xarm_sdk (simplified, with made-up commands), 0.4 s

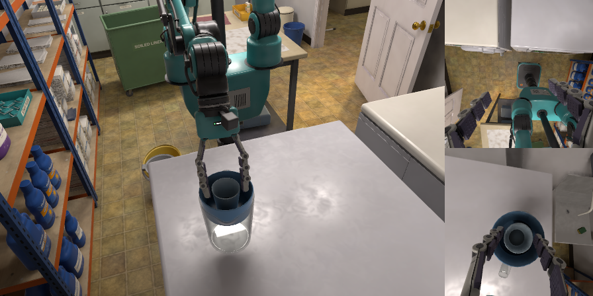R 841 -218 173, 45 -5 -89, -10 -99 0, 67. L 383 222 424, 0 0 -100, 28 -96 0, 116. Camera 1311 -319 664, -76 16 -63, 26 96 -7
right.set_servo_cartesian([841.2, -217.6, 173.5, 179.7, -26.9, -5.7])
right.set_gripper_position(494)
left.set_servo_cartesian([382.9, 221.6, 423.6, -180.0, 0.2, 16.0])
left.set_gripper_position(850)

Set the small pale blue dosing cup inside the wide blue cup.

right.set_servo_cartesian([836.4, -216.5, 205.8, 179.7, -27.0, -5.6])
